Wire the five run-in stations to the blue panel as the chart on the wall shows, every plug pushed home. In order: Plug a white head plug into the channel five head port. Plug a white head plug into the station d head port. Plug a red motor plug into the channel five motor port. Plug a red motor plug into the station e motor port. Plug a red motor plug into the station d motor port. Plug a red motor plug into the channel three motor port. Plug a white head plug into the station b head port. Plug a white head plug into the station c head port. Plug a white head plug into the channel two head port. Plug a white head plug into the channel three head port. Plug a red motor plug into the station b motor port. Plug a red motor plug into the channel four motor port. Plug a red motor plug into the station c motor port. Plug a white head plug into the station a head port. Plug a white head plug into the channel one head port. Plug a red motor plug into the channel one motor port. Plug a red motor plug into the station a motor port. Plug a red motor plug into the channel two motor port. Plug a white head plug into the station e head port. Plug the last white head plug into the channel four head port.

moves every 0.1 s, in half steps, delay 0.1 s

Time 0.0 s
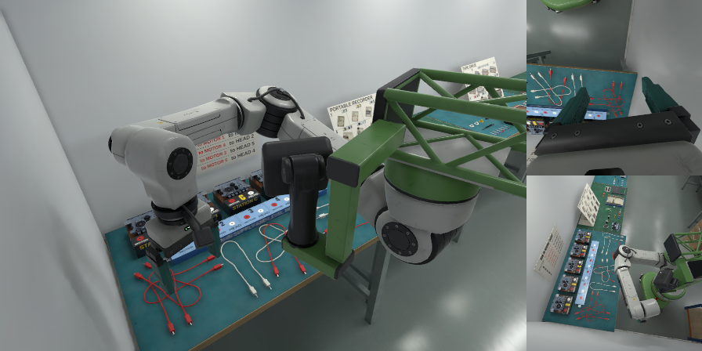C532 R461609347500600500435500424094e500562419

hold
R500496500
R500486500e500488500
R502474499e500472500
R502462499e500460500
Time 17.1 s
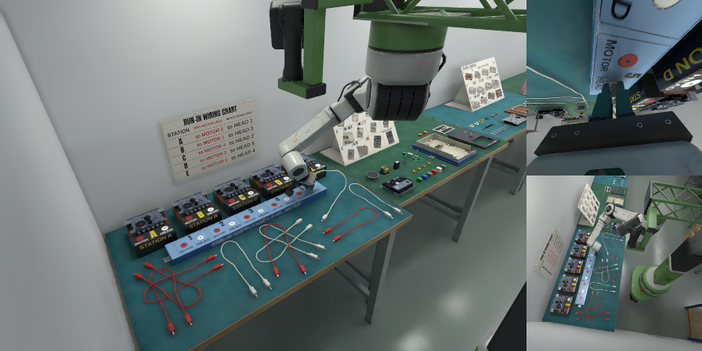C532 R537691529533580551416500554012e576584507

R503520501493500505500
R503520501505500496500
R500520500512498491500
R500520500511498494500
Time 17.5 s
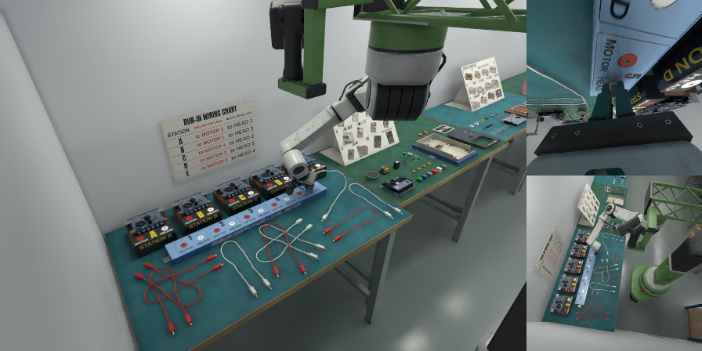C532 R537691529533579552416500554012e574585507

R503518501500500500500
R503516501489500506500
R503510501
R502504499
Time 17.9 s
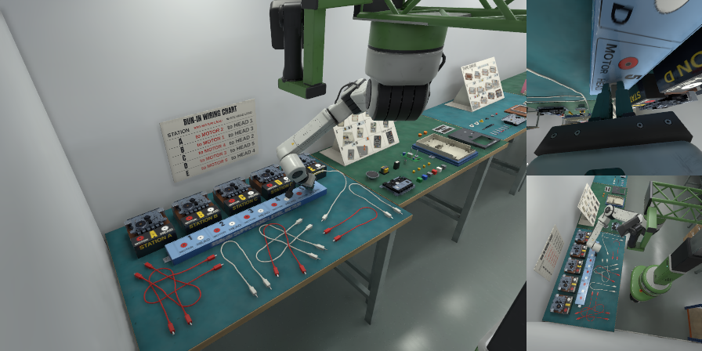C532 R537691529534578553416500554012e574585507

R502502499
hold
hold
R500502500498500501514
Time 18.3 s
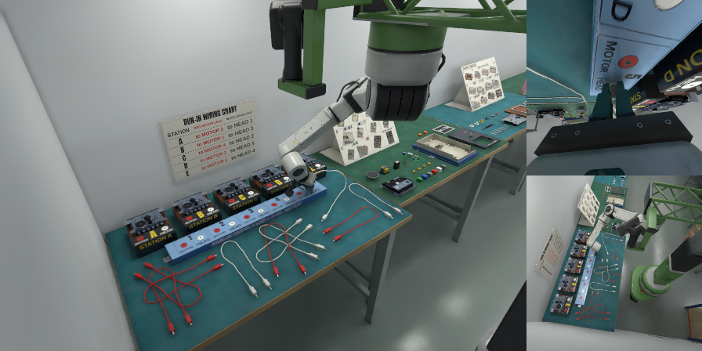C532 R537691529533579552416500554012e575585507

hold
hold
hold
hold
hold
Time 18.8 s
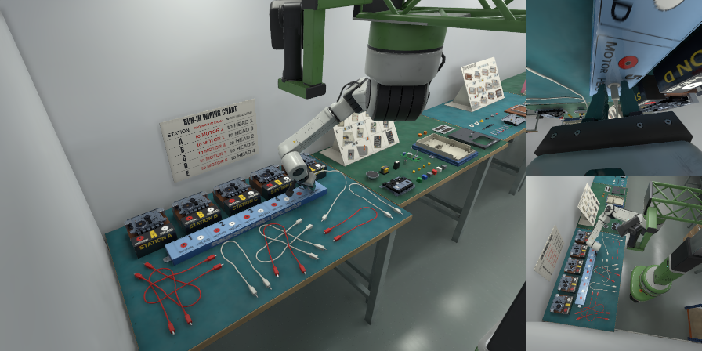C532 R537692529533579551416500554026e575585507

R499498498
R498494494
R493482488
R485464476
R478448463e498478507
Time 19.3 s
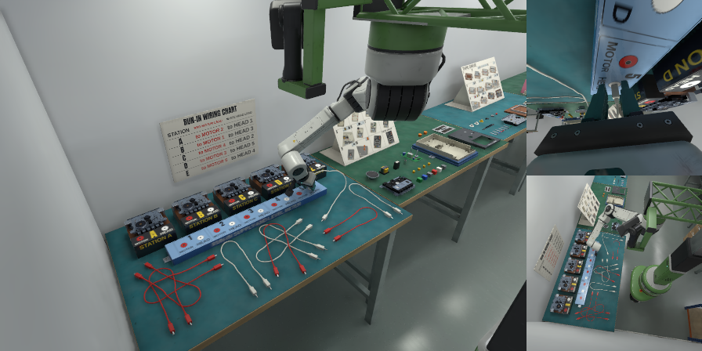C532 R536689527533579551416500554026e574582508

R473436455
R477440449495500504500
R490452450488500509500
R510476452478502515500
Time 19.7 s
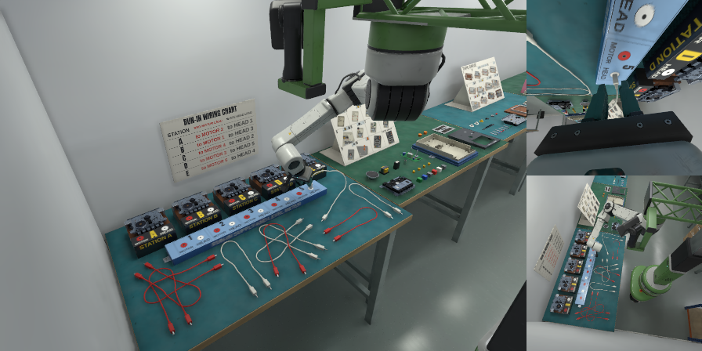C532 R531676517531581549415500553026e576576510

R528500454465502519500
R538516454456500525500
R545520456453500530500
R547522455453502530500e626500456
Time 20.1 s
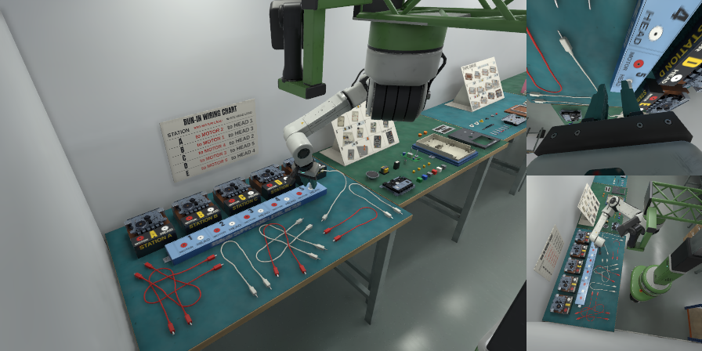C532 R537677507517595526416501554026e597573506

R547524455453502530500e619510446
R547526455452500532500e608516439
R548526457452500532500e599526432
R548524457454502532500e588540425
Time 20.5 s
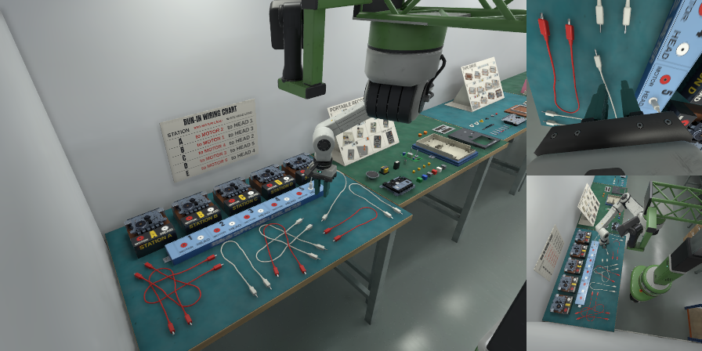C532 R547681498496600492416501554026e620577493

R548524457454502532500e575556419
R546524457455502529500e558566419
R542522459457500529500
R534518464464500524500
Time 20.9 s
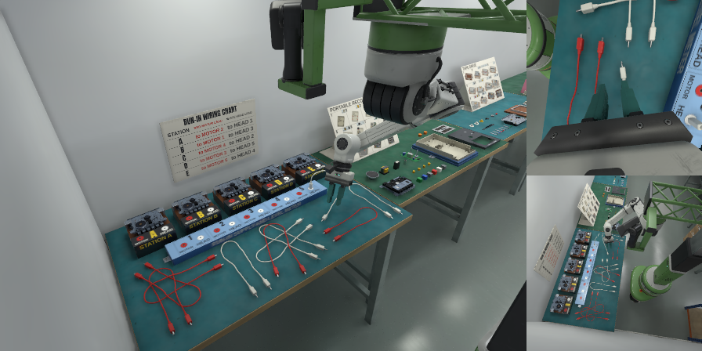C532 R557686489474588461417501555026e632589477

R525514476475500518500
R514508486486500509500
R506504493493500505500
hold
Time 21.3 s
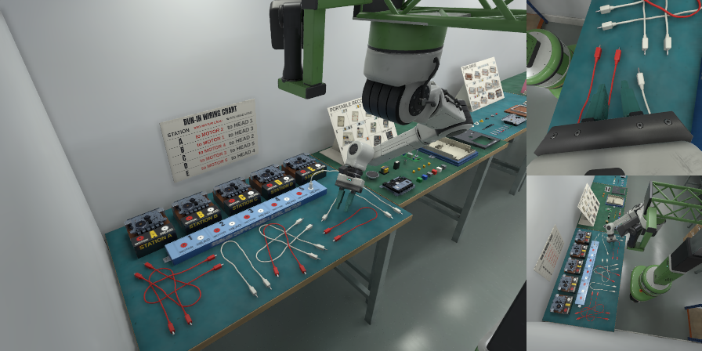C532 R562689484465577447417500555026e634595472

hold
hold
hold
R496500500
R490502502
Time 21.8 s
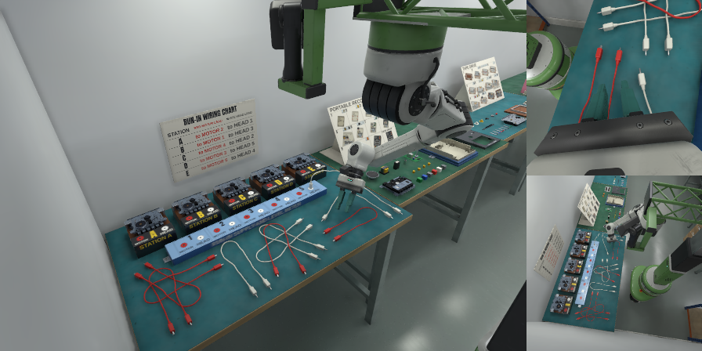C532 R562689484464577447417500555026e633595472

R475506507497500503500
R459512511495500504500
R447518513493500505500
R445522514493500505500
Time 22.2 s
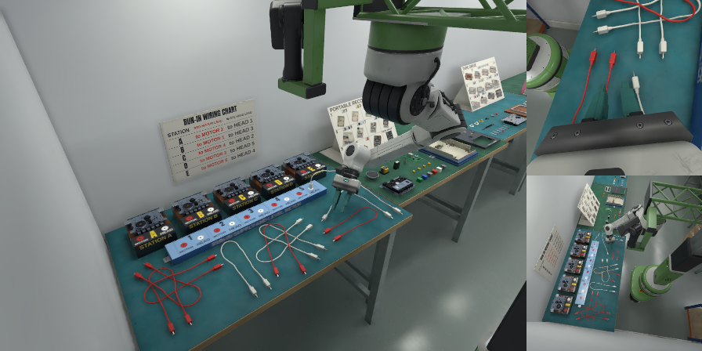C532 R556691486463575445417500555026e627600475

R457526511495500504500
R473526508
R488524502
R496520501500500500500
